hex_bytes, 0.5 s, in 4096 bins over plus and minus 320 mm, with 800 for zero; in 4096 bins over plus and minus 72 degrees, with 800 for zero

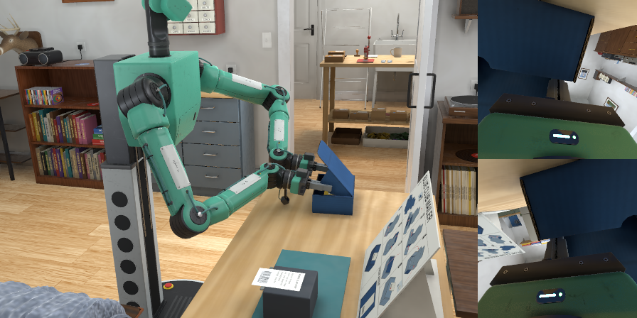R 278 641 1540, 95 13 -28, 29 -2 96, 2. L 325 641 1714, 97 14 -22, 22 2 98, 2. Base. Camera 1563, -1 32 95, 100 4 0

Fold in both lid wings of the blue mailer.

800800800800800800FFF8018017EF800800800C82800800800
